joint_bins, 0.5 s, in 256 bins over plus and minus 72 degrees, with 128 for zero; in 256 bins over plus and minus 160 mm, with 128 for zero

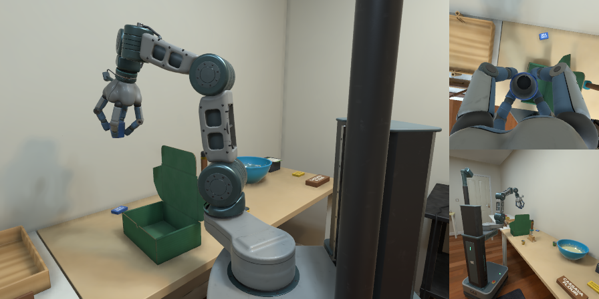R joints 57 -46 -3 80 46 78 111, 510 -303 405, 32 -22 -92, -94 -23 -27, 41, tips 0 -30 157, 30 0 157, 0 30 157, -30 0 157. Torso joints 577. Base. Camera 138 526 504, 4 -98 -20, -100 -4 0

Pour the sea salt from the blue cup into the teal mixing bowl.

129 127 127 128 127 128 128 42 128 128 128 128 128 128 128 128 128 128 128 128 128 62 137 100
